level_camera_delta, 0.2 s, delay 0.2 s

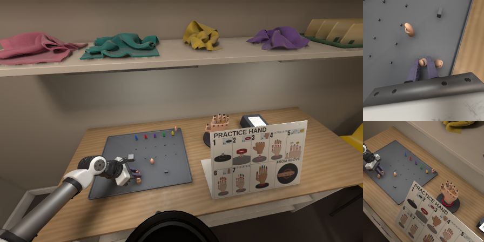R -209 603 294, 41 86 29, 59 -1 -80, 17. Base. Camera 629, 0 67 74, 100 0 0

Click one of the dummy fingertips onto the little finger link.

R500487500500500500483 B500500500
